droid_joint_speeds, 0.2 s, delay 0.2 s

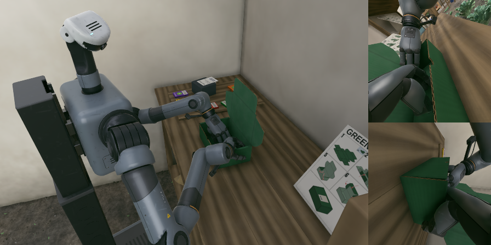R joints -8 47 -26 129 15 -37 -39, 526 -197 872, 76 -23 -61, 30 96 1, 26, tips 17 26 124, 25 68 125, 6 68 124, -14 68 121. L joints 27 13 -34 102 48 -77 -45, 522 -55 841, 19 -6 -98, 2 100 -6, 37, tips 18 -21 123, 26 -75 125, 6 -74 124, -15 -75 121. Torso joints 637. Base. Camera -69 -776 1613, 41 71 -57, 85 -53 -6

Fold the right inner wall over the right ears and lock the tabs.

[0.00, -0.01, -0.01, -0.03, -0.01, 0.02, -0.01, 0.74, 0.000, 0.000, 0.000, 0.000, 0.000, 0.000, 0.000, 0.000, 0.000, 0.000, 0.000, 0.000, 0.00, 0.00, 0.00, -0.01, 0.00, 0.00, 0.00, 0.57, 0.000, 0.000, 0.000, 0.000, 0.000, 0.000, 0.000, 0.000, 0.000, 0.000, 0.000, 0.000, 0.000, 0.000, 0.000, 0.00]
